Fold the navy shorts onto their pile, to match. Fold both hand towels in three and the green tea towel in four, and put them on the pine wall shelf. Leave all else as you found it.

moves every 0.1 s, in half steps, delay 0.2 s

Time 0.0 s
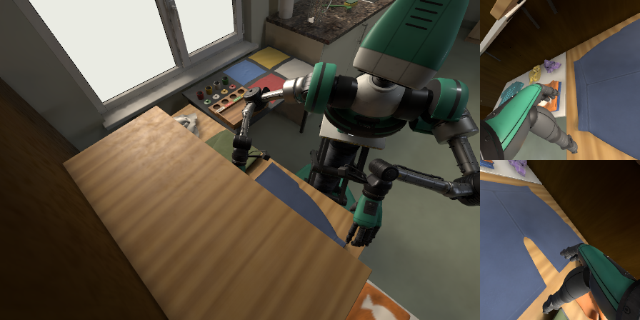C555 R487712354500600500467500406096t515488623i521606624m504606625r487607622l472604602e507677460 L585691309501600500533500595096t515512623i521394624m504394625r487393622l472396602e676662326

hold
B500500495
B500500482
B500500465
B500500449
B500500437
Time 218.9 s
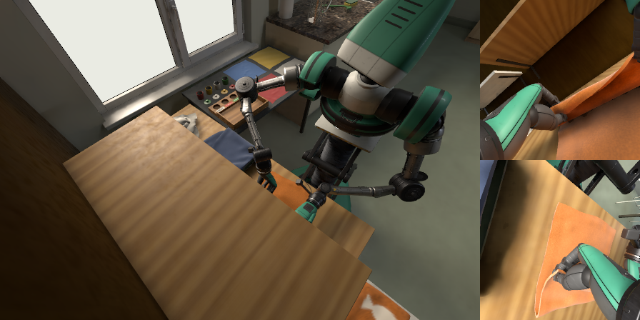C555 R507731360455574451577561521000t515541625i522549625m505551625r488547622l472549610e498659455 L539731319450567446546574549000t516460625i521447626m504451626r487453622l472451609e660711355

L497492497t500524500i501480500r501482500l502478499
L498492495t499525501i501480499m500483499r502491499
L497492497t499511500i500490499m500492499r501493499l502494499
L497492497t500502500i500498499m500496500r500495499
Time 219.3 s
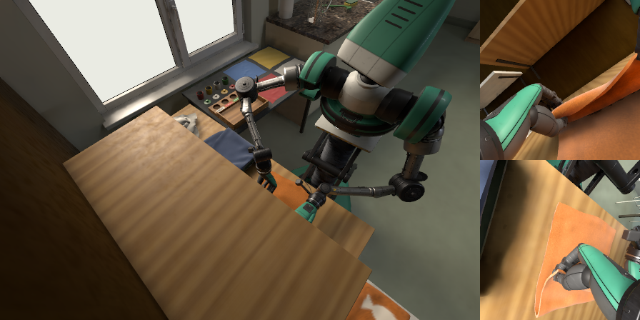C555 R507731360455574451577561521000t515541625i522549625m505551625r488547622l472549610e498659455 L538730318450567446546574549031t515477624i521430626m504430625r487430623l471426610e659710354

L497492497
L497492497
L497492497t500499500
L497492497
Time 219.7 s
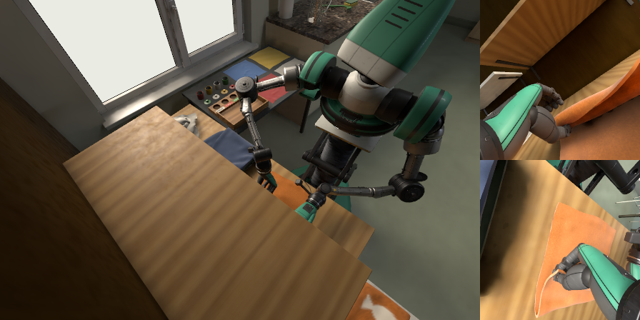C555 R507731360455574451577561521000t515541625i522549625m505551625r488547622l472549610e498659455 L538728318450567446546574549043t515482624i521425625m504424625r488424621l473422609e659710354

L498494495e496494492
L497494497
L497494497
L497494497501500503500
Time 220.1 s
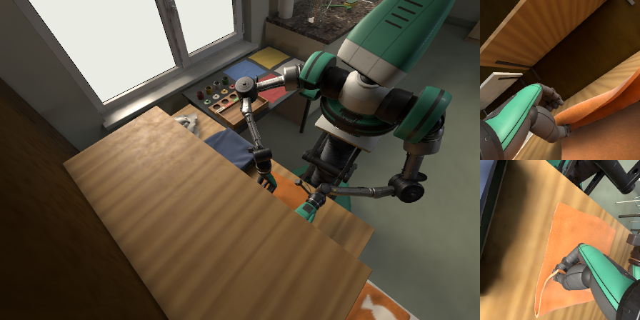C555 R507731360455574451577561521000t515541625i522549625m505551625r488547622l472549610e498659455 L537727317450567445546574549042t515482624i521425625m504424625r488424621l473422609e658709353

hold
L499496497500500500500
hold
hold
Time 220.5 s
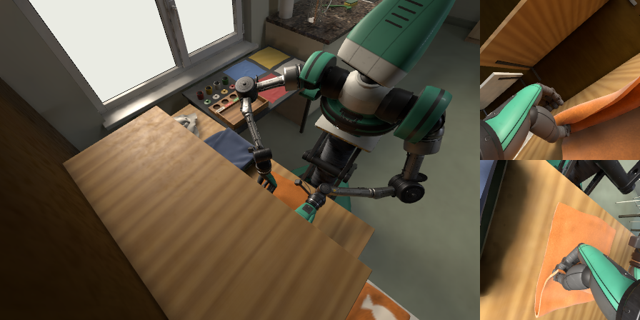C555 R507731360455574451577561521000t515541625i522549625m505551625r488547622l472549610e498659455 L536726316449567446545574549042t515482624i521425625m504424625r488424621l473422609e657709353

hold
hold
L505498504
L508498507
L513496511
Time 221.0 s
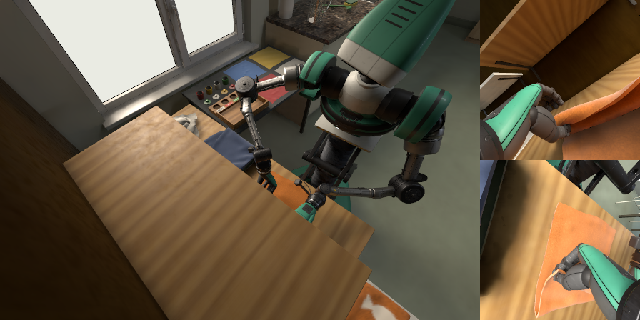C555 R507731360455574451577561521000t515541625i522549625m505551625r488547622l472549610e498659455 L537726316449567446545574549042t515482624i521425625m504424625r488424621l473422609e658709353

L518496515
L521496518
L524498522500498500500
L526498522
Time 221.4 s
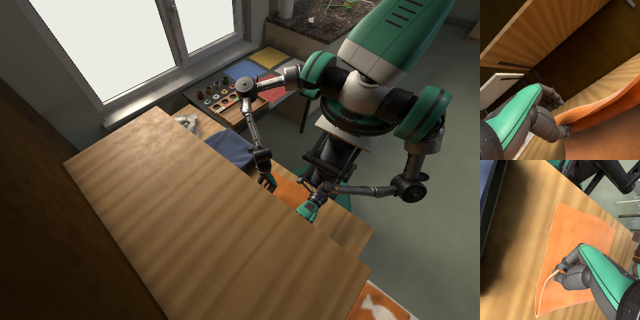C555 R507731360455574451577561521000t515541625i522549625m505551625r488547622l472549610e498659455 L540725319449567446545574549042t515482624i521425625m504424625r488424621l473422609e661710353

L525500524
L523502524e523498502
L523502524
L524504522
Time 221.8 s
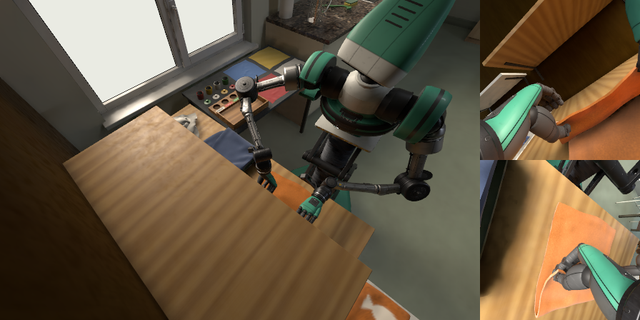C555 R507731360455574451577561521000t515541625i522549625m505551625r488547622l472549610e498659455 L545725324450567445545574550042t515482624i521425625m504424625r488424621l473422609e665710355

L523506524
L521504523
L518504520
L514504514
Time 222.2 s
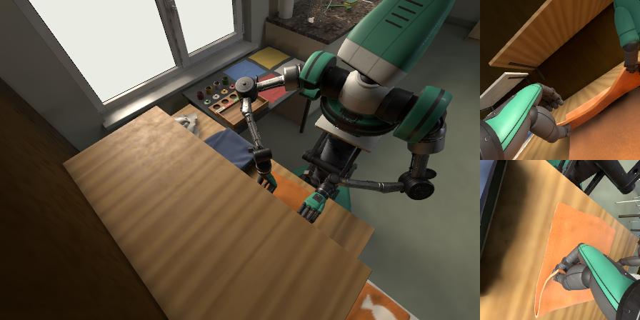C555 R507731360455574451577561521000t515541625i522549625m505551625r488547622l472549610e498659455 L550726329450567445545574550042t515482624i521425625m504424625r488424621l473422609e670710357

L509504510
hold
hold
hold
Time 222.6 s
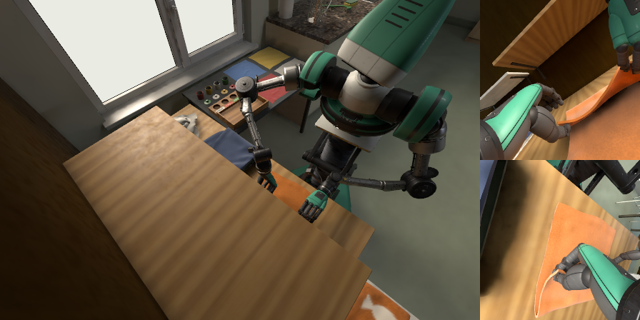C555 R507731360455574451577561521000t515541625i522549625m505551625r488547622l472549610e498659455 L552727331450567445545574550042t515482624i521425625m504424625r488424621l473422609e672710358

L500502500t500495500i500504500m500505500r500505500l500505500
L500504500
L500506500m500505500r500505500l500505500
L500506500t500496500i500503500m500505500r500505500l500505500
L498506499i500503500m500505500r500505500l500505500
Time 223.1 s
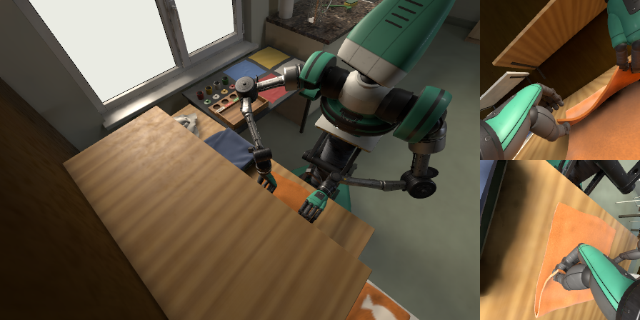C555 R507731360455574451577561521000t515541625i522549625m505551625r488547622l472549610e498659455 L552727331450567445545574550033t515477624i521429625m504429625r488430621l473428609e672710358

L498506499t500497500i500503500m500505500r500505500l500505500
L498504499t500496500i500503500m500505500r500505500l500505500
L500506500500502500500t500496500i500503500m500505500r500505500l500505500
L500506500t500496500i500503500m500505500r500505500l500505500
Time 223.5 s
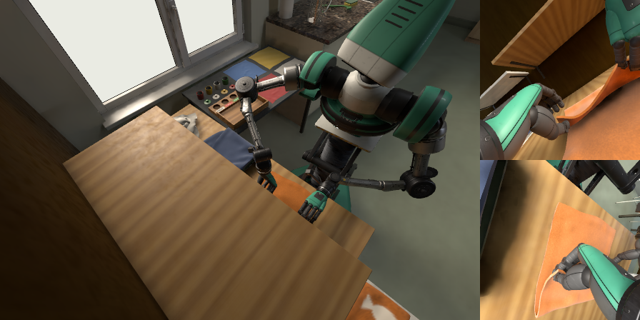C555 R507731360455574451577561521000t515541625i522549625m505551625r488547622l472549610e498659455 L551729331450567445545574550025t515474624i521432625m504435625r488435621l472433609e671710358

L500506500t500496500i500503501m500505500r500505500l500505500
L498504499t500496500i500503501m500505500r500505500l500505500
L498506499t500496500i500504500m500505500r500505500l500505500
L498506499t499496500i500506500m500505500r500505500l500505500
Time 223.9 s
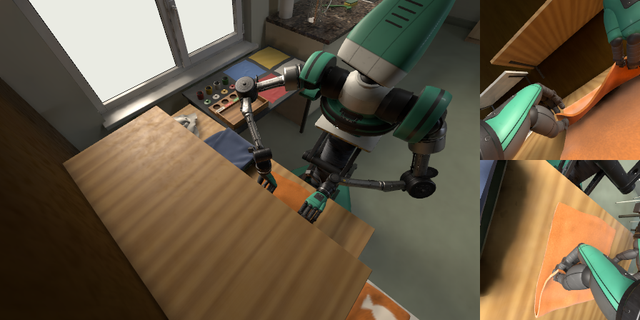C555 R507731360455574451577561521000t515541625i522549625m505551625r488547622l472549610e498659455 L551730331449567446545574549016t516469624i521436626m504441625r488441622l472440609e671710358

L500506500t499496500i500506500m500505500r500505500l500505500
L500504500t500496500i500506500m500505500r500505500l500505500
L500504500t500495500i500507500m500506500r500505500l500505500
Lt500495500i500506500m500506500r500505500l500505500
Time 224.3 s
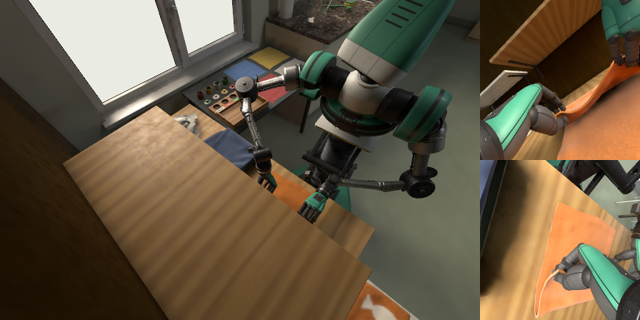C555 R507731360455574451577561521000t515541625i522549625m505551625r488547622l472549610e498659455 L551731330449567446545574549005t515464624i521442626m504447626r487447622l472446609e671710358

L500502500t500495500i500507499r500504500
Lt500494500i500507499m500504499
L500500500t500492499i500506498
Lt502480493i499511496m501508496
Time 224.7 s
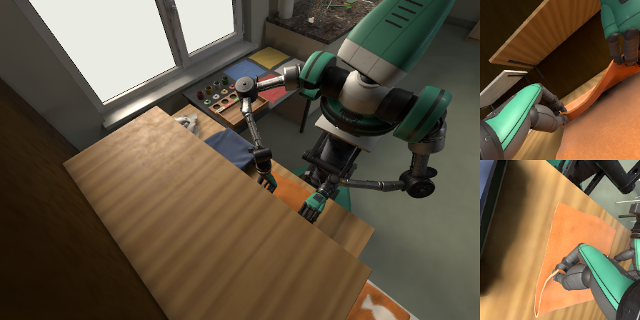C555 R507731360455574451577561521000t515541625i522549625m505551625r488547622l472549610e498659455 L551732330449567446545574549000t515463626i522448626m504450627r487452622l472450609e671710358

Lt504463482i497520491m501512493
Lt507451470i496526486m502515491
hold
hold
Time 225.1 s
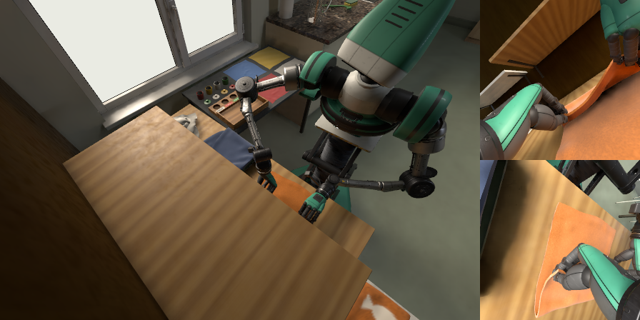C555 R507731360455574451577561521000t515541625i522549625m505551625r488547622l472549610e498659455 L551732330449567446545574549000t515461625i522450626m506452626r487453622l472451609e671710358

hold
hold
L500498500
R499494497 L497492497
R494486493 L493484495501500498500
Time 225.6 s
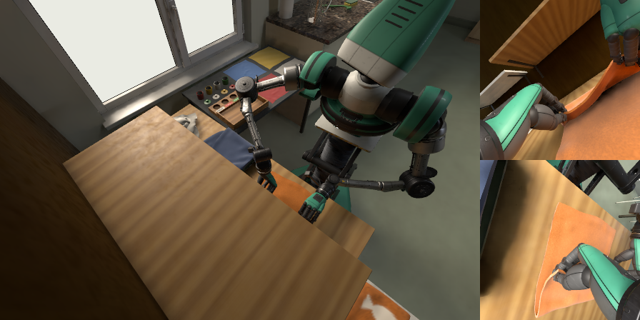C555 R507731360455574451577561521000t515541625i522549625m505551625r488547622l472549610e498659455 L551732330449567446545574549000t515459625i522449626m503454625r487453622l472451609e671710358

R489474489497500501500 L488472491
R485468488497500503500 L483464487501500498500e485496484
R480464484496500505500 L479458482501500498500
R477462476496500505500 L476456478
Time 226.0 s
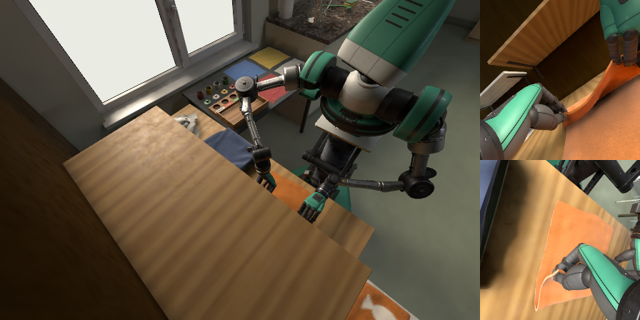C555 R506726358454573450576562520000t515541625i522549625m505551625r488547622l472549610e497658455 L549727329450568446546574550000t515459625i522449626m503454625r487453622l472451609e669710357

R476464474494500504500e498482489 L473458475503500499500
R474468473494500504500 L471462474503500499500
R471472470493500506500 L471470470503500497500
R468478465493500508500 L468474467
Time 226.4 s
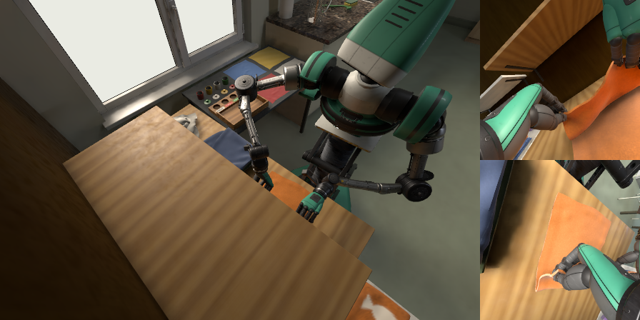C555 R500719353451570447574565518000t515542625i522549625m505551625r488547622l472549610e497655453 L543719324451569447547572551000t515459625i522449626m503454625r487453622l472451609e664709353

R464480459490500509500 L460478457
R459482455490500509500 L456480452501500498500e456488475
R457484454490500509500 L456482452e457484473
R460488457490500509500 L459484455503500499500
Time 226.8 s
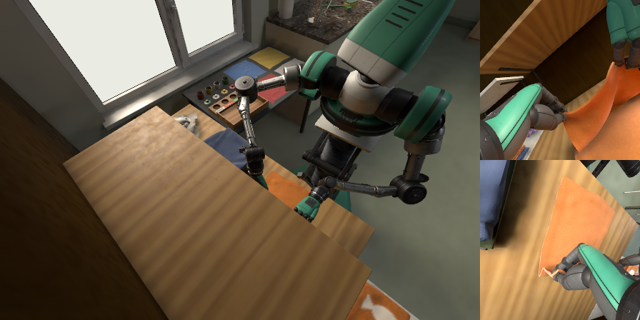C555 R493714345448564443570570514000t515542624i522549625m505551625r488547622l472549610e498655448 L536714315452570448548571551000t515459625i522449626m503454625r487453622l472451609e655708349

R470490465490500509500 L468486465503500499500
R481494478491500507500 L479490477
R497500497497500503500 L497498497
R510506514503500497500 L511506515499500502500
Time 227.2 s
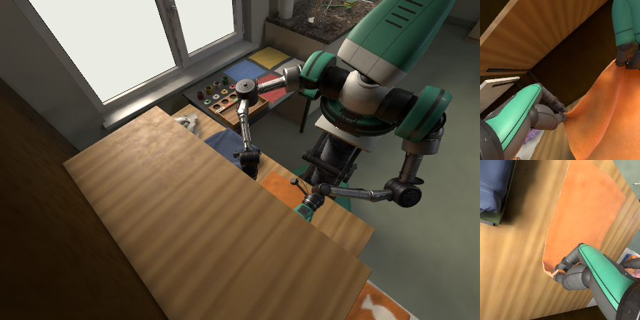C555 R486712338444557439566575509000t515542624i522549625m505551625r488547622l472549610e498655444 L529712308453572448549570552000t515459625i522449626m503454625r487453622l472451609e648705346

R522512532509500493500 L526514533497500503500
R531518542510500491500 L533522542
R534522545510500491500 L537528548497500501500
R533524542510500491500 L536528546497500501500e538510518
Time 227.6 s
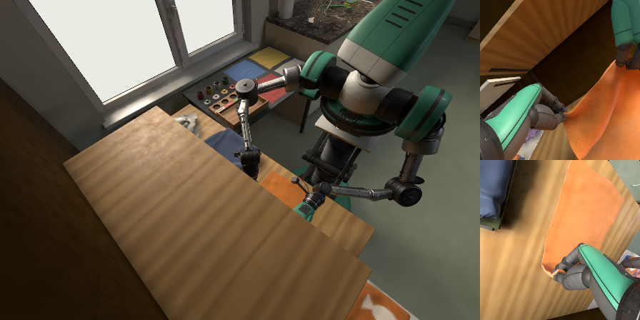C555 R490715343447561442569572512000t515542624i522549625m505551625r488547622l472549610e498655447 L533715313452570448548571551000t515459625i522449626m503454625r487453622l472451609e653707349

R529528536509500493500 L532530540497500503500
R526532533507500494500 L528532534
R523534530507500494500e499504515 L524536533499500502500
R520536527507500494500e500504511 L523538530497500501500
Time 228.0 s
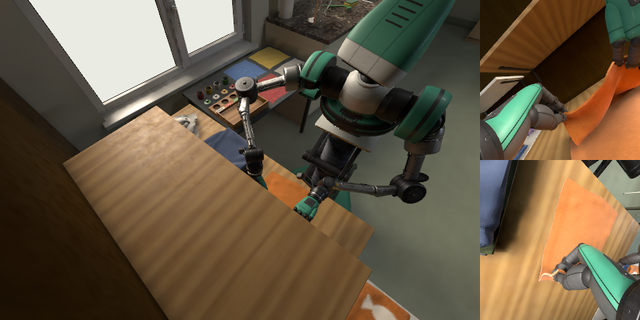C555 R496721351450567446572567516000t515542624i522549625m505551625r488547622l472549610e498657451 L539721321451569446547573550000t515459625i522449626m503454625r487453622l472451609e660710353

R519536522506500496500e500506504 L520538527497500501500
R516534519504500495500 L518534522497500501500
R511528515504500495500 L513528516499500502500
R507518511 L509520510
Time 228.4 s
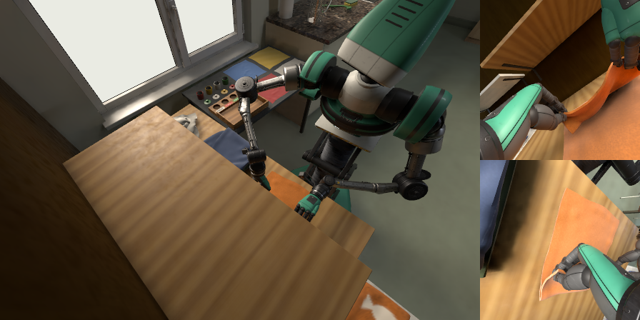C555 R500729355452571448575564519000t515542625i522549625m505551625r488547622l472549610e498658453 L544728327450568446547574549000t515459625i522449626m503454625r487453622l472451609e664711357

R502510505 L504510506
L501504503
hold
hold
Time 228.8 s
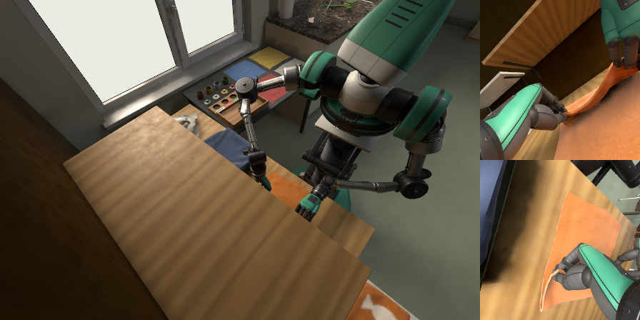C555 R501731357453572449575563519000t515542625i522549625m505551625r488547622l472549610e498659454 L545731328450567445546574549000t515459625i522449626m503454625r487453622l472451609e665711358

Rt506539476i496478488m500489494r500502500l500502500 Lt506460476i497523488m502509494r500498500l500498500
R500496500t503518490i499497498m499502498r499512501l498511501 L501496498t502482490i499504497m501495498r499488501l498490501
Rt501490499i500515501m500516500r499524502l498524501 L499494497t500510499i499486500m500477502r499478501l499480501
R500494500t500480500i500521500m501521500r499526501l500523500 L500494496t500521500i499480499m500477500r499477500l500479500
Rt501476501i498521500m501519501r501515499 L500494496t500526501i499480499m501479500r501485499
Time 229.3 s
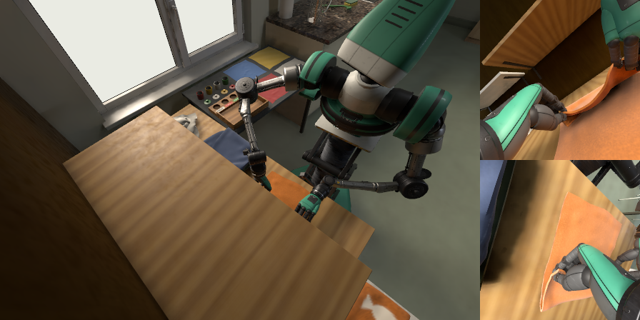C555 R501731357453572449575563519004t514540623i522557626m504560624r486563623l470564611e498659454 L545730328450567445546574549003t515459622i521441626m503441626r486438623l470437610e665711358

R500494500t500483501i499514499m500510500l502506498 L500494496t500518501i500488499l501492499
R500494500t500494500i499505499m500502500 L498492495t500506500i500497500m500496500l501496499
R500492500t500501500i500500499 L498492495t500500501l501498500
R500494500t500502500i500499500l500501500 L498492495499500502500m500501500
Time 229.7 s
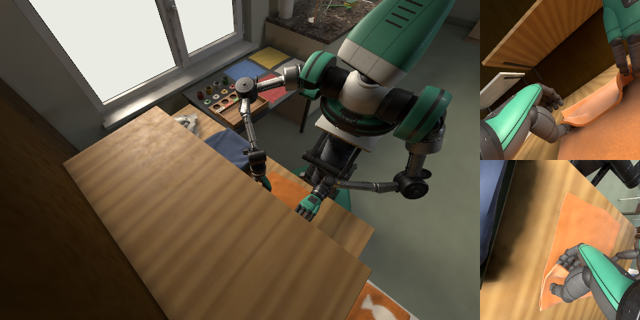C555 R501730357453572449575563519040t515519624i521574625m504574625r488573622l473574609e498659454 L544729327450567445546574549040t515481624i521426625m504426625r488427622l472426609e665711358

R500494500 L499494497t500498500m500501500
R500494500 L499494497
R502494501 L500494496
L500494496
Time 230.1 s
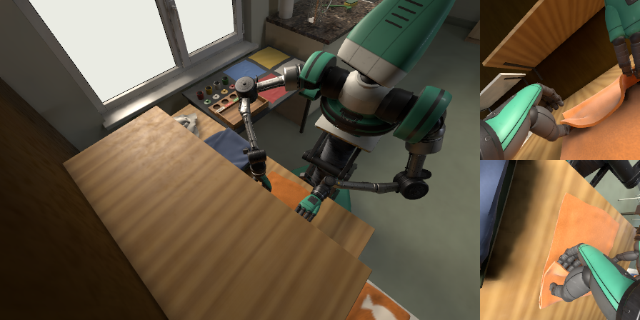C555 R501729357453572449575563519037t515521624i521573625m504573625r488573622l473575609e498658454 L544728326449567445545575549037t515479624i521427625m504427625r488427622l472425609e665711357

R500498500
hold
hold
R500498500
hold
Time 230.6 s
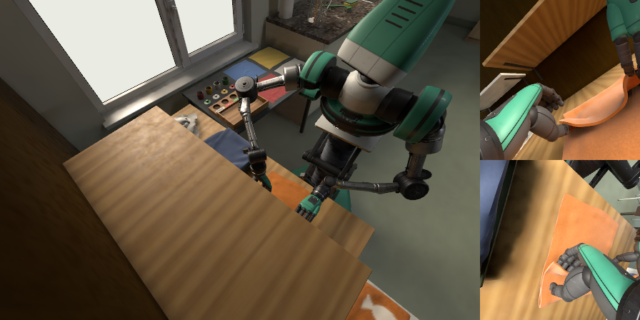C555 R501728357453572449575563519037t515521624i521573625m504573625r488573622l473575609e498658454 L544727326449567445545575549036t515479624i521427625m504427625r488427622l472425609e665711357

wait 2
R503498503 L503498503
R507498509 L508498507
R511496515 L515498512
R516496519 L520498516
R519494522 L523498519e519496501
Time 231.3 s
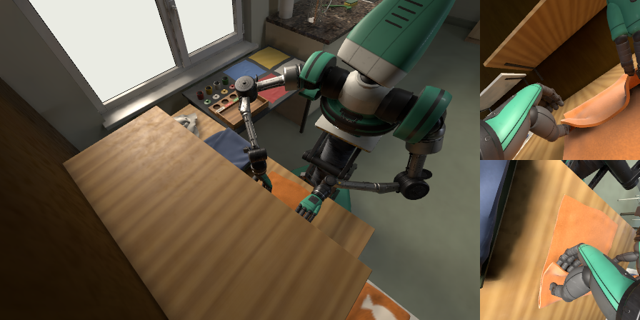C555 R502728358453572449575563519037t515521624i521573625m504573625r488573622l473575609e497658455 L545727327449567445545575549036t515479624i521427625m504427625r488427622l472425609e666711357

R521494525 L524498522e519496501
R519492524 L523500519502498501500e520496503
R518494522 L521498518
R513494516 L517498513
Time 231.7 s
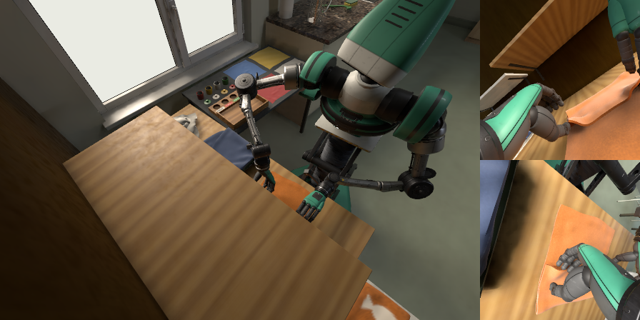C555 R506727364453572449575563519037t515521624i521573625m504573625r488573622l473575609e497657459 L550727331449567445545574550036t515479624i521427625m504427625r488427622l472425609e670710358

R510498512 L512500509
L505500504
hold
hold
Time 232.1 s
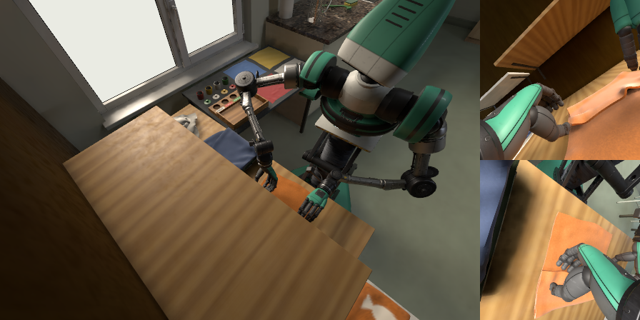C555 R508726366453572449575563519037t515521624i521573625m504573625r488573622l473575609e497657462 L552726333450567445545574550036t515479624i521427625m504427625r488427622l472425609e672710359

R500500500499500502500
R500498500t500496500i500503500m500504500r500504500l500503500 Lt500504500i500497500m500497500r500496500l500496500
R501494503499504497500t500492500i500507500m500508500r500508500l500508500 L501496503501502498500t500508500i500492500m500492500r500492500l500492500
R500488504498510493500l500506500 L505492504504502495500i500493500
R501484509499516487500l500504500 L507488505505502493500
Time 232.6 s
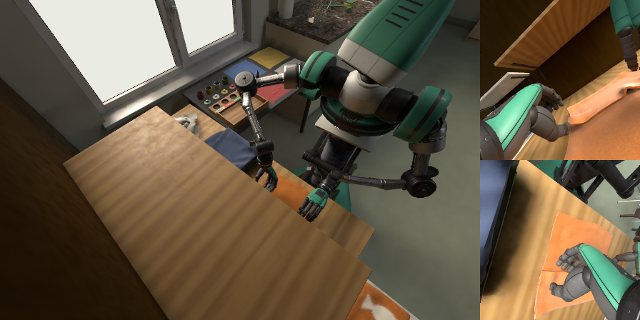C555 R508726366453572449575563519040t515520624i521574625m504574625r488575622l473577609e497657462 L552727333450567445545574550039t515480624i521426625m504426625r488425622l472423610e673710359

R502478511499520485500 L510486508507504492500
R501474513499524480500l500501500 L512482509508504490500
R503472514498528478500 L514480509511506489500
R503472516496532477500 L511480511511506489500
